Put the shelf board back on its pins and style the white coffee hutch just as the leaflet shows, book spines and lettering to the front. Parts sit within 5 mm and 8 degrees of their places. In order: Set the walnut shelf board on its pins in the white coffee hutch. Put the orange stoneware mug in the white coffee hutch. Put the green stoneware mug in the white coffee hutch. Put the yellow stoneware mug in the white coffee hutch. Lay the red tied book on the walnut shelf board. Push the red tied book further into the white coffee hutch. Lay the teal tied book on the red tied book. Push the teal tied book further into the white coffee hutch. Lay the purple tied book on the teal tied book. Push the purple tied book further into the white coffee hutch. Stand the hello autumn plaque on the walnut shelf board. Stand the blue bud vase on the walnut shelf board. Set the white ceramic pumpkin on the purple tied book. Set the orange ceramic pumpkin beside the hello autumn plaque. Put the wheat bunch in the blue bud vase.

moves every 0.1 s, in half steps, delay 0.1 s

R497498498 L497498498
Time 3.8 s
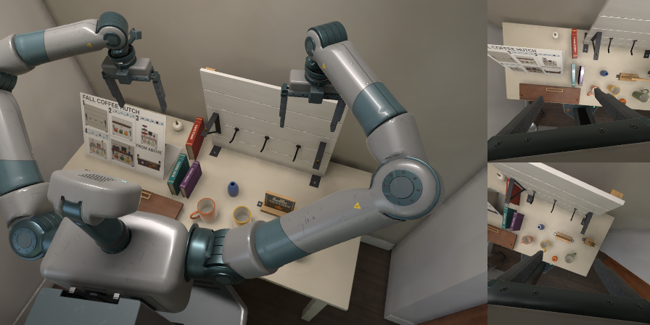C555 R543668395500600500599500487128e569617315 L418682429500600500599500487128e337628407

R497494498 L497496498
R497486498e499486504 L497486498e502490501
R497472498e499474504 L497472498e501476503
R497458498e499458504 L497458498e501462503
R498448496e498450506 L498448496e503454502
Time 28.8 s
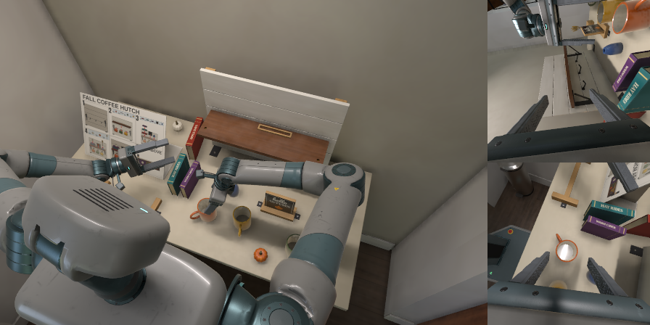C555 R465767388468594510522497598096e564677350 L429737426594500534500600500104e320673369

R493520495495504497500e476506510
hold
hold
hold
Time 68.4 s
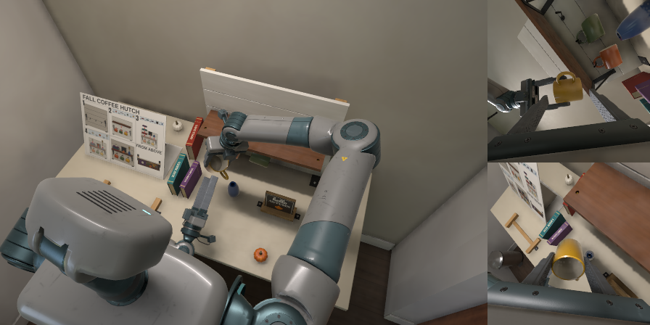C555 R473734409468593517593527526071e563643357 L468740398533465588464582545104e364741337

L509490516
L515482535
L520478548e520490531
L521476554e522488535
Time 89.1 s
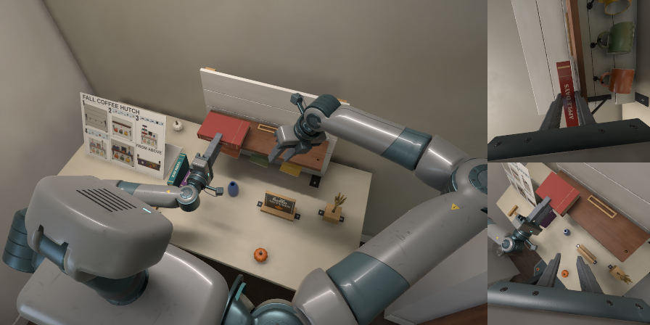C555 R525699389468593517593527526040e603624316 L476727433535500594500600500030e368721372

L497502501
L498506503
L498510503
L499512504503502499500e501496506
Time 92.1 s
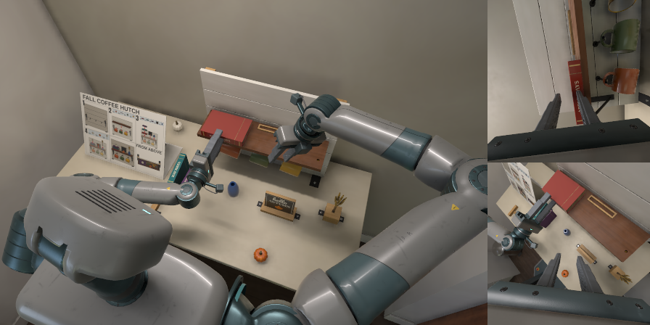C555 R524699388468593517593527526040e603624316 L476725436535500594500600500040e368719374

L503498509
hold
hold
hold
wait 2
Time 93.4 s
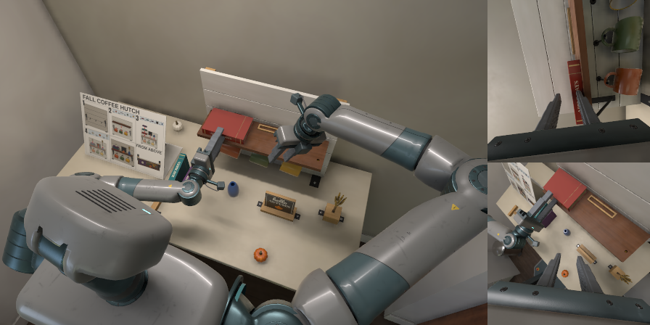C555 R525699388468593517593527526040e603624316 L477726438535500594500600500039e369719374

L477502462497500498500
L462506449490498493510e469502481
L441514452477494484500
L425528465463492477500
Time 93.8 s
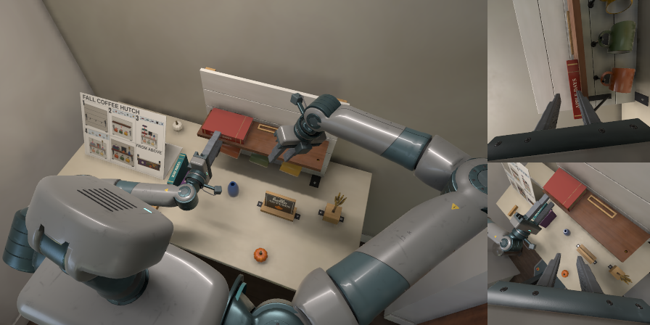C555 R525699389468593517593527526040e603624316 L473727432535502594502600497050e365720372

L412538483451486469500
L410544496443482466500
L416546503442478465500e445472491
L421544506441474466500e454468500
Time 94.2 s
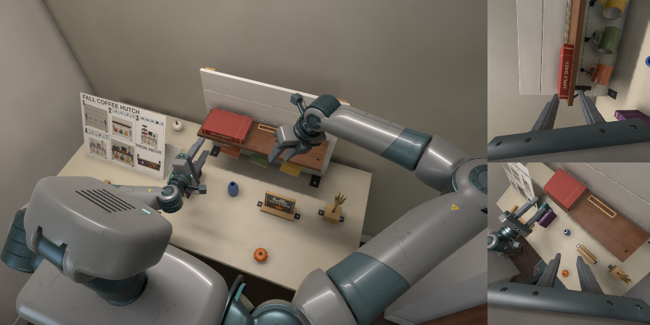C555 R524699388468593517593527526040e603624316 L459733428530523593520593470050e354718367

L429544504441472469500e463470504
L433542505440468471500e471472507
L439538504442466472500e480474511
L444536503442464475500
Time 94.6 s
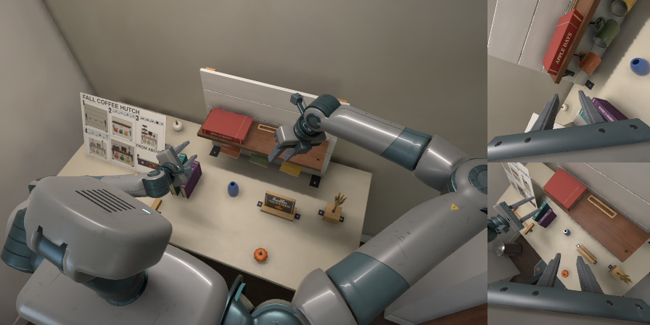C555 R524699389468593517593527526040e603624316 L445742430522552583545570444050e345712367

L450534502443462477500
L457532499442460479500
L462530498441458484500
L466526496441456486500
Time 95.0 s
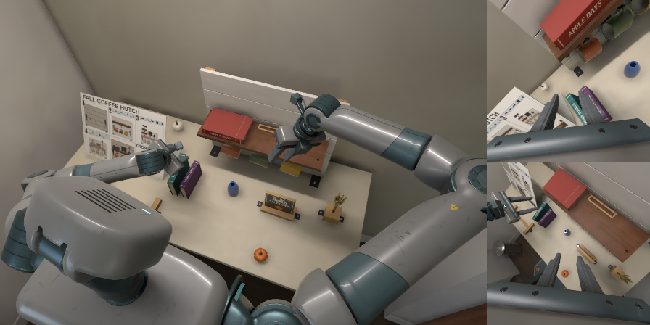C555 R524699389469593517593527526040e603624316 L435749431514576563568539438050e344708369

L470524494442456489500
L473522493444456493500
L478520492443456497500
L484518491447456500500
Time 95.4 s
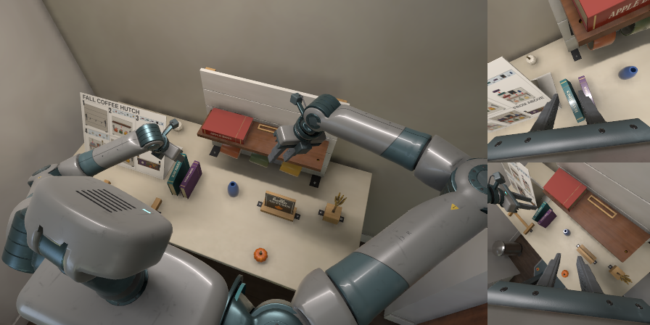C555 R524699389469593517593527526040e603624316 L429754431507594534586512450050e349708374

L488524492453462501500
L491532492464472502500e538496526
L495534494479482502500e518488520
L498528496491492503500e507488515
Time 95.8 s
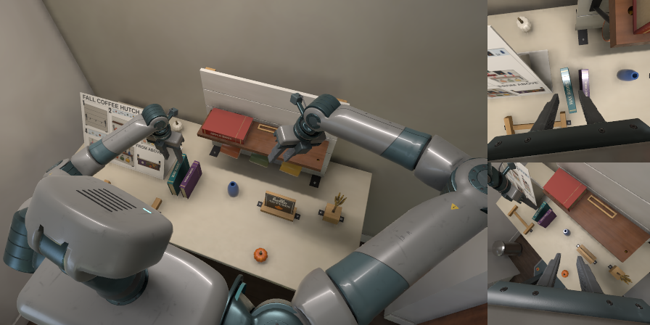C555 R524699389469593517593527526040e603624316 L427759430501600505596500471050e357709379

L498516496e503494507
L499506497500500500500
hold
hold
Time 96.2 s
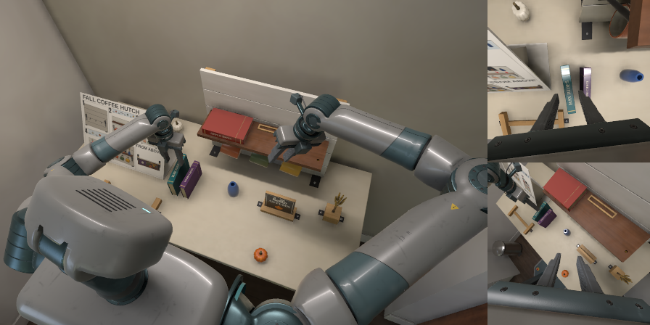C555 R524699388469593517593527526040e603624316 L427762429500600500597500474050e358707380

hold
L500508500
L498520499500498500500
L499542497
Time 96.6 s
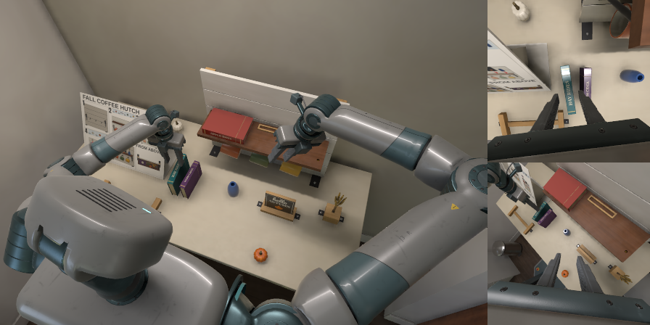C555 R524699389468593517593527526040e603624316 L426764430500600500597500475050e358707380

L501556498
L501562498
L499554497
L499538497
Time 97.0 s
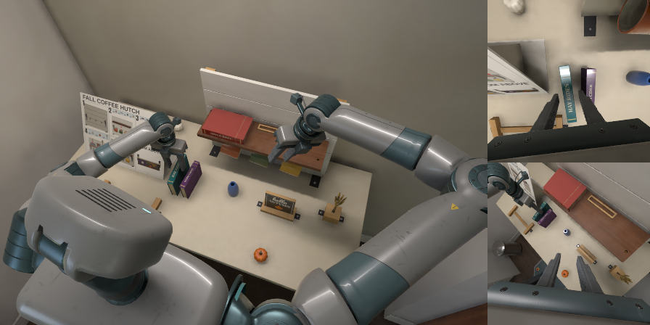C555 R524699389469593517593527526040e603624316 L427774430500600500597500475050e359710378

L499524497
hold
L499504497
hold
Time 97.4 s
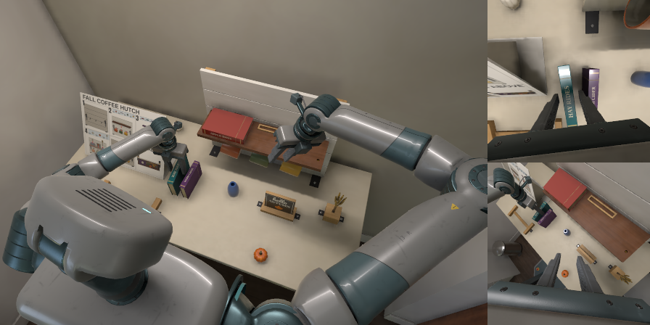C555 R524699389469593517593527526040e603624316 L427778429500600500597500475050e359712377

hold
hold
L500496500500500500460
L500496500500500500460
L500498500500500500465
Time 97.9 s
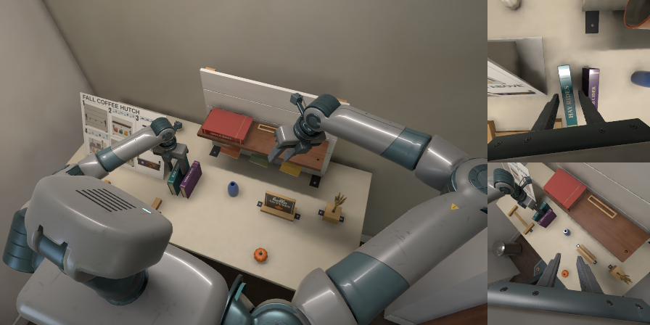C555 R524699389469593517593527526040e603624316 L426779429500600500597500475035e359712376

hold
L499496497
L499488497
L499478497
L500456500504500501500
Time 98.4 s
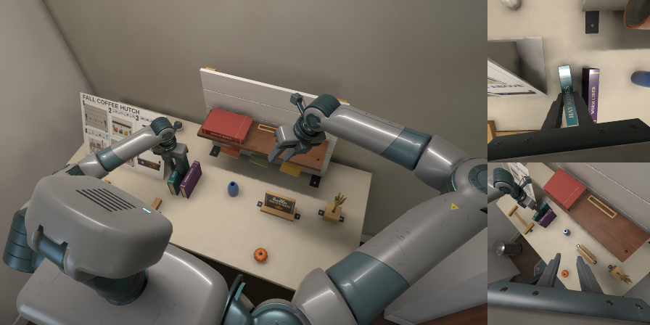C555 R524699389469593517593527526040e603624316 L426778429500600500597500475026e359712377

L501438503509502501500
L502418508523506501500
L501410513538512505500
L505404518553518508500
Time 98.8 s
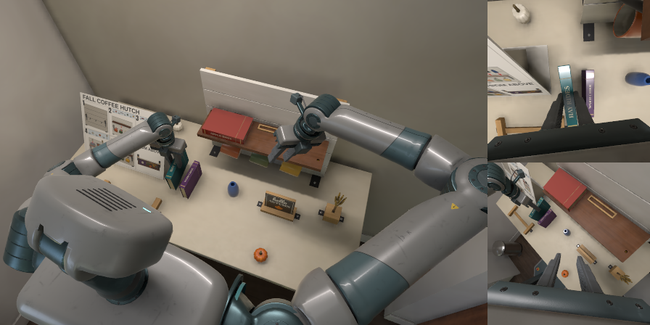C555 R524699389468593517593527526040e603624316 L427766431499600510596503473026e357709378

L508402520561522510500
L515400517563524514500
L520402514564526517500
L526404508562528519500
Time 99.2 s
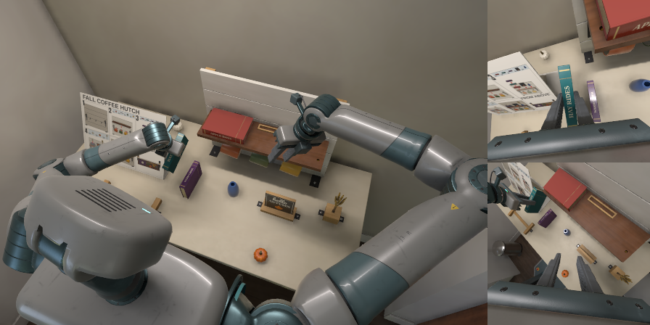C555 R524699388469593517593527526040e603624316 L428749434496588547591522465026e351706377

L531406504562530523500
L534408499559530526500
L542410495560532529500e520496516
L549414492558532533500e525496520
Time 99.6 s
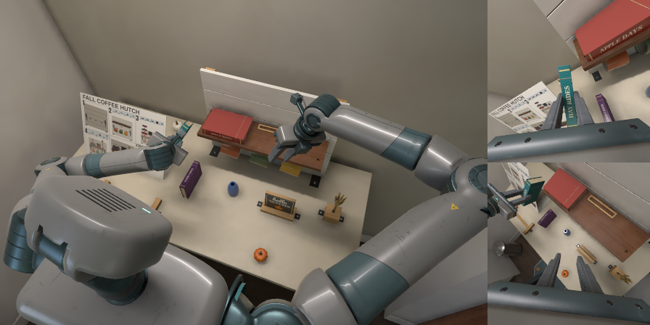C555 R524699389468593517593527526040e603624316 L434732435498563578578550462026e352705378

L555420487555532536500e530496520
L562428484553532539500e536498522
L568434479549532541500
L575444476547532545500
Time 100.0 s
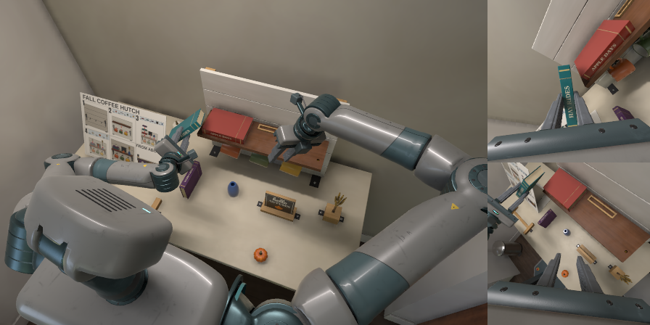C555 R524699389469593517593527526040e603623316 L445718433505532595556578471026e357704382

L582452476546534546500
L589470481542534548500e538490526
L592486486539534549500e538486526
L592510498531532546500e536484525
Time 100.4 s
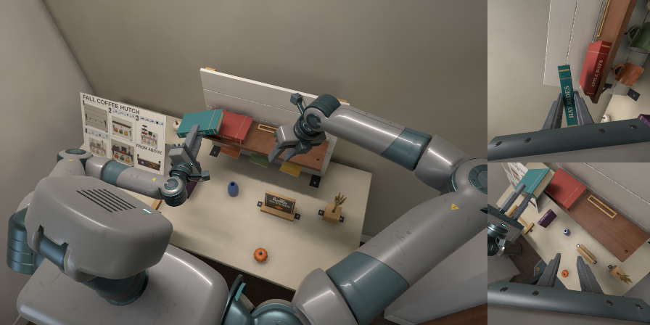C555 R524699388469593517593527526040e603624316 L460711430520508598525596487026e364704386

L584530512524528539500e531486522
L562538526515518527500
L541540533507510515500
L521530529503504507500
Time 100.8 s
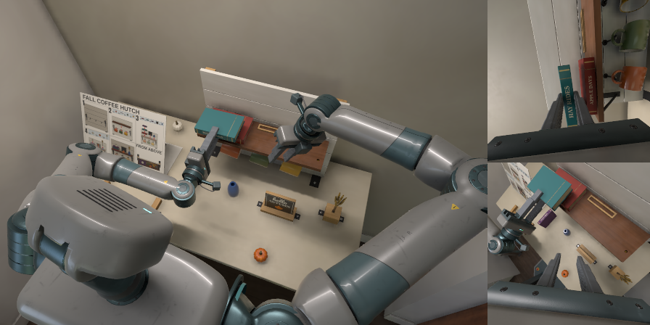C555 R525699389469593517593527526040e603624316 L475717432534500594501600500026e370702390

L510520521
hold
hold
L498498499
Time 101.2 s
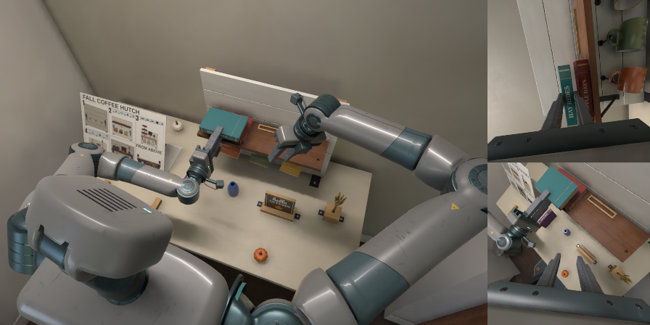C555 R524699388468593517593527526040e603624316 L477720436535500594499600500026e372702390

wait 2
L497502501
L499508502501500498500
L499514502
L500516500
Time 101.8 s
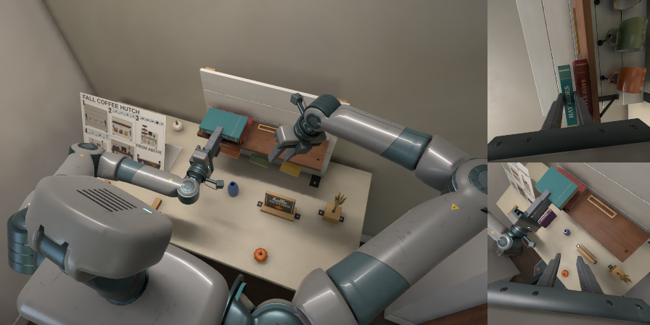C555 R525699389468593517593527526040e603624316 L477721436535500594500600500026e372702390

L498514499
L498508499
L498502499
hold
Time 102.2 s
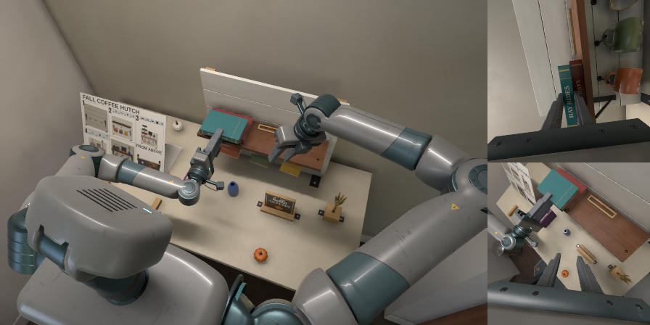C555 R525699389468593517593527526040e603624316 L477724437535500594500600500026e372704389

hold
L499500497500500500510
hold
hold
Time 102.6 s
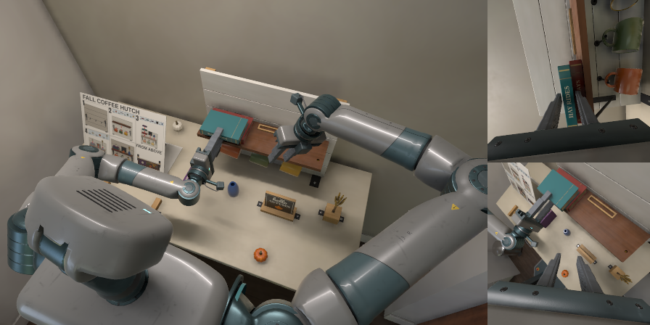C555 R525699388468593517593527526040e603624316 L477725437535500594501600500036e372704389

hold
L496498492
L492498480e497498501
L487494469
L486490461
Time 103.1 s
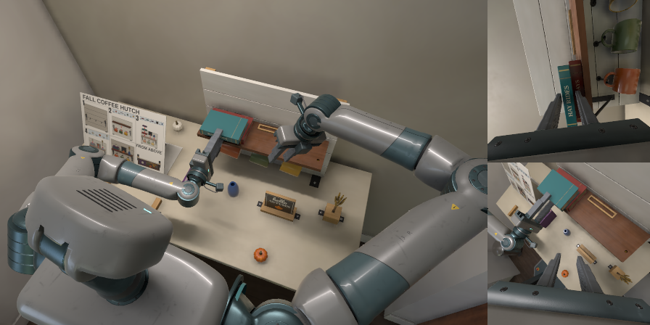C555 R525699389468593517593527526040e603624316 L476725435535500594501600500036e372704389

L487480466
L490470479
L499468497
L505478513
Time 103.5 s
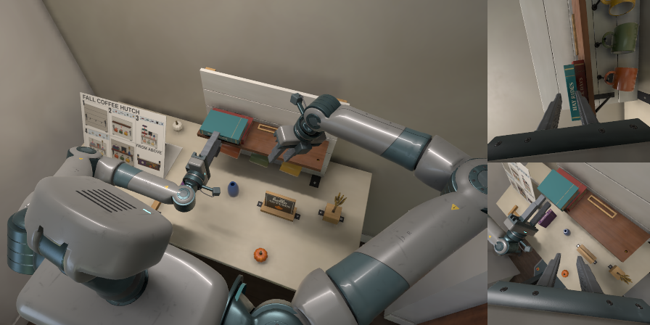C555 R524699388468593517593527526040e603624316 L474721430535500594501600500036e370704388

L509488526502500501500
L510494531e510486514
L511496530e513486514
L509498526
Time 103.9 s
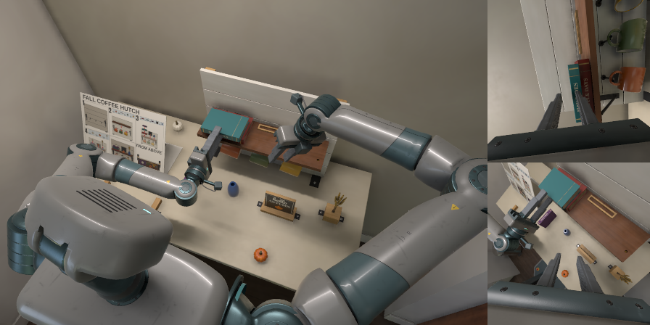C555 R525699388468593517593527526040e603624316 L476719434535500594500600500036e371702390

L508498520
L504498515
L503498509
hold
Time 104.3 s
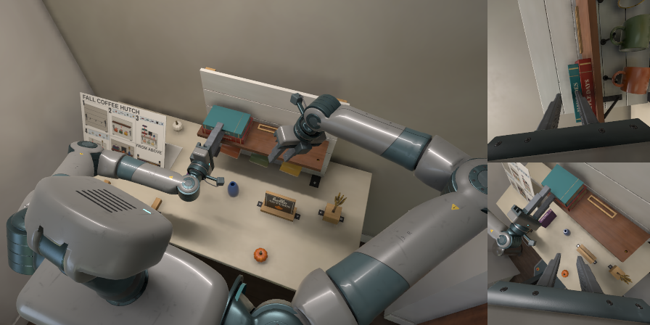C555 R525699388468593517593527526040e603624316 L477719438535500594500600500035e372701391

hold
L498498499
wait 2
L495498489
L490498479
L481502460497498498500
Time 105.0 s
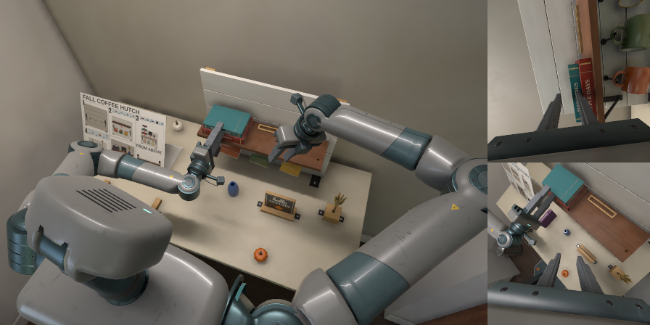C555 R525699388468593517593527526040e603624316 L477719438535500594500600500036e372701391

L472508449491496496513e487512486
L459520447478492490500e480514484
L447532456465486483500e476514481
L442540467454480475500e473516479
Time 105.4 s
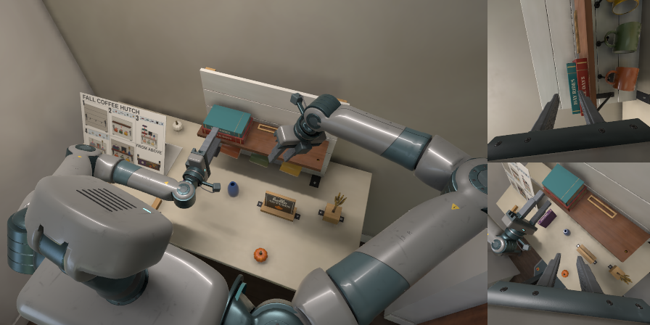C555 R525699388468593517593527526040e603623316 L472721431533505594503600494049e369703389

L441544476446476472500e474510482
L444542483443474470500e476504486
L449540486444472469500e479502488
L455536488444470469500
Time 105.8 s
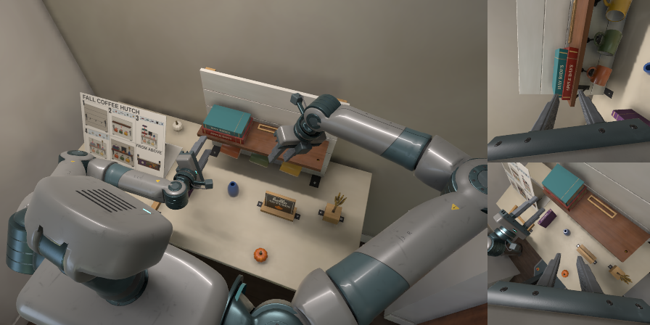C555 R525699388468593517593527526040e603624316 L462729426523531592521591464049e364705385

L457534492446466470500
L463530494444466471500
L466532496445464474500
L468530497445464474500
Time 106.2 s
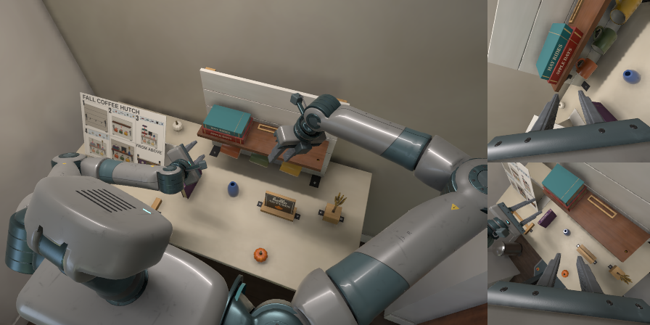C555 R524699388468593517593527526040e603624316 L454736425514559580547567442049e361705383

L471532497445462477500
L473534496444460479500
L475538495445460481500e507498505
L475542495444460486500
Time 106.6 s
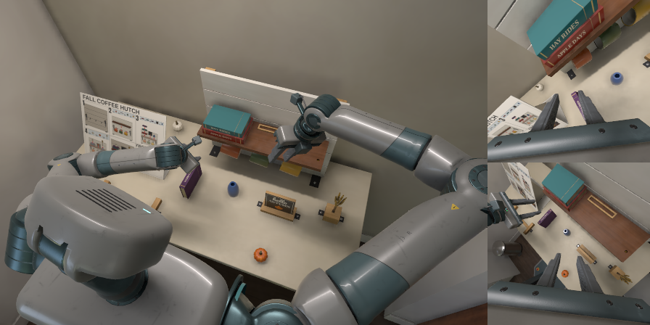C555 R524699388468593517593527526040e603624316 L448742425508582557569537438049e360705383

L475544495444460490500
L475550495443462495500
L475556495446464497500
L477564491454470500500
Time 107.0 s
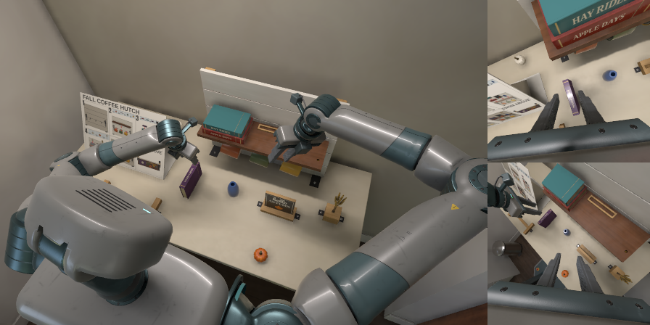C555 R524699389469593517593527526040e603624316 L444750425503597526586510450049e362706384

L481564492464476502500
L487554494479486502500
L495538497490492500500
L498520496
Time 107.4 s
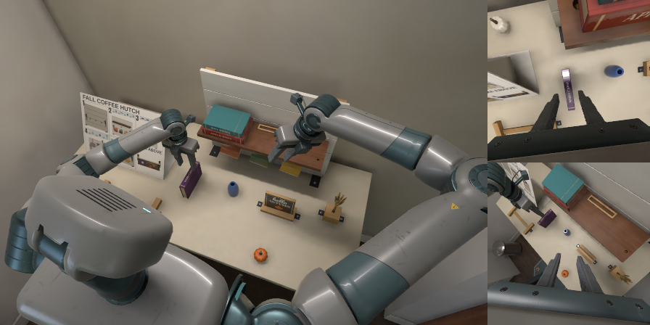C555 R524699389469593517593527526040e603624316 L440762424500600501593500463049e366709383

hold
L498500499
hold
hold
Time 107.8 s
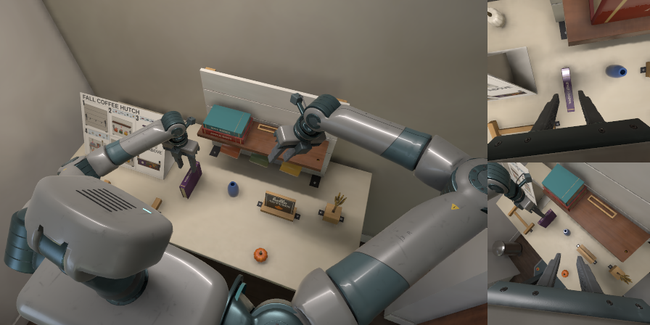C555 R524699388468593517593527526040e603624316 L440765424501600500593500465049e366710382

L498508499
L499520497
L499542497499502502500
L499558497
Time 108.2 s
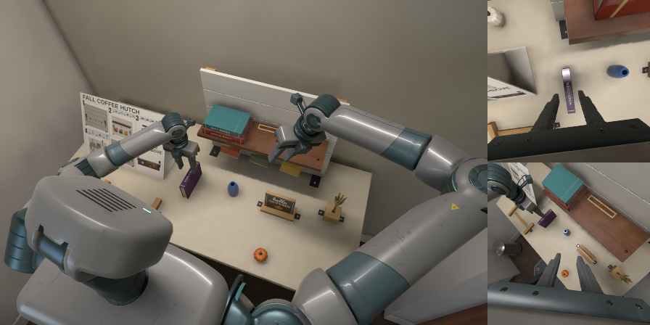C555 R524699389468593517593527526040e603624316 L440768424500600500593500464049e366710382

L498562499
L498556499
L501540498
L499524497
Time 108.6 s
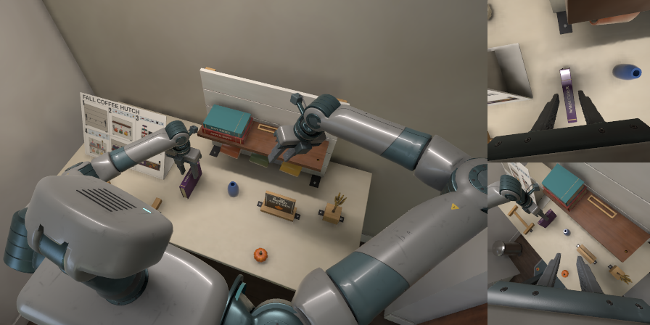C555 R524699389468593517593527526040e603624316 L440779424500600499593500464049e368713379

L499510497
hold
hold
hold
L498498499502500501460
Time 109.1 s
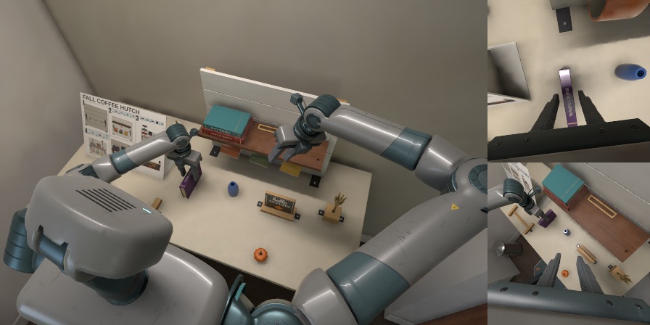C555 R524699388468593517593527526040e603624316 L440781424500600500593500464049e368715378

L498498499502500501460
L501498498500500500472
hold
R501506498501498498500 L501494498
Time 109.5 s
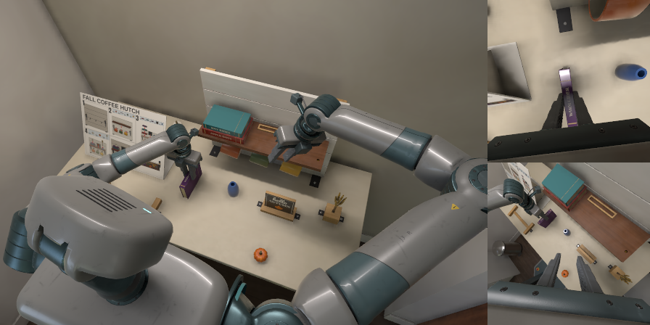C555 R524699388468593517593527526040e603624316 L440781424499600500593501464023e368715378

R504518498502492497500 L498486499
R511542498505478493500 L498470499503500499500
R518568498505464489500e495534518 L497452501506500499500
R524596497507452486500e494548523 L495436504514502500500
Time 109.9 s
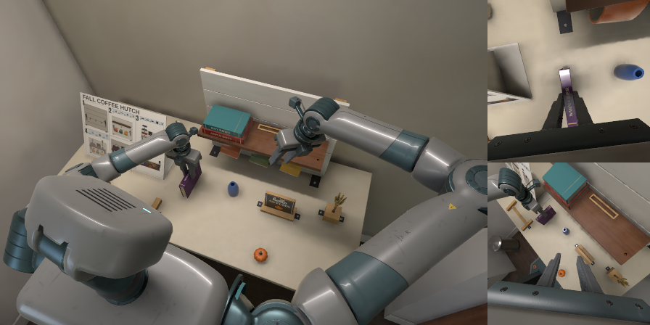C555 R526704389470594515591524535040e603625316 L440778424500600501593501464023e367714379

R529612500509442484500e492556526 L488428511527504499500
R529620503511438484500e493566524 L480426515543508501500
R529620503511436484500e487566525 L475426519557512503500
R527620504513436485500e485564526 L474422521564516505500e441480484
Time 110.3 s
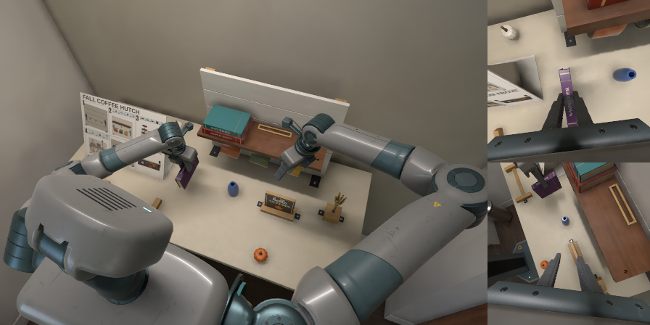C555 R531725389474596510574513566040e602635320 L437765426500598521592508461023e361711379

R525620505512438486500e482564526 L474420521565518508500e466486489
R519612508511444488500 L478414518565520511500e454476483
R513606506510456490500 L481416514566520514500
R504582505507470493500 L485412511565522518500
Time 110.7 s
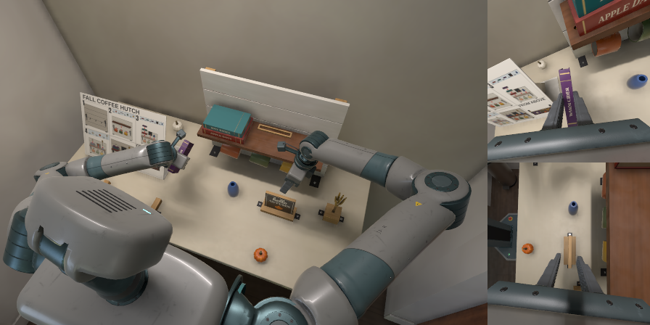C555 R535747391479597507544503590040e600646325 L433751430500581559586530459023e351708376

R500556500 L489410509563522522500
R498530499 L497408505562524526500
R498512499 L502406501560524529500
R499502497500500500500 L511408498557524534500e494490505
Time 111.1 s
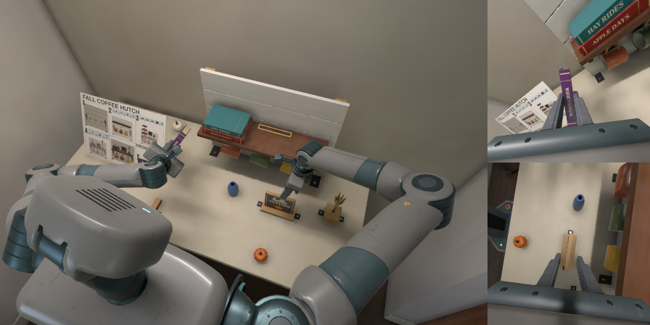C555 R535757391480598507535500594040e597653327 L431735432502551586574557464023e345706373

L521410498554524537500
L535414495552526541500
L549418492550526544500
L569426492545526548500
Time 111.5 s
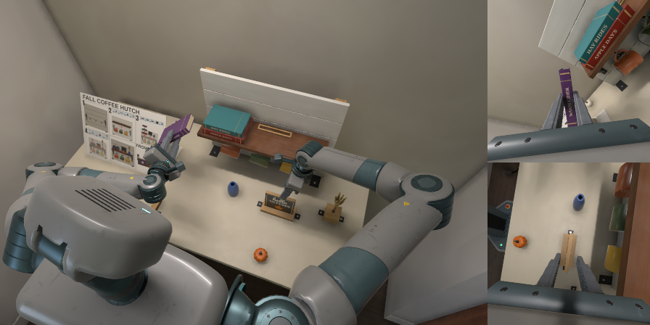C555 R535757391480598507535500594040e597654327 L436719432509520597552582478023e345704374

L592436490541526550500e549498539
L612452492534526550500e565496547
L627468495526526547500e577498551
L630488502518524541500e582498547
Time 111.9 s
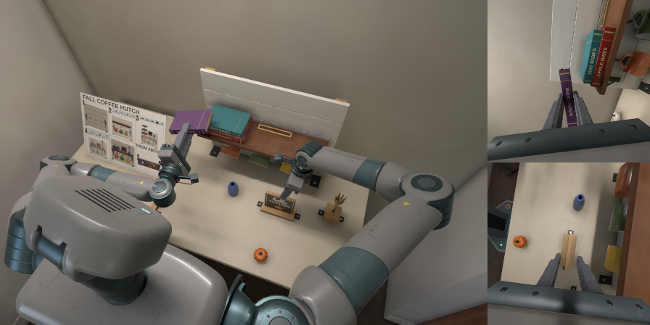C555 R535757391480598507535500594040e597654327 L453709430522501598521598494023e353704380

L620504510512520532500e578500539
L594516519507514522500e563500529
L562526526501510513500e541500518
R498498499 L532526527e522498510
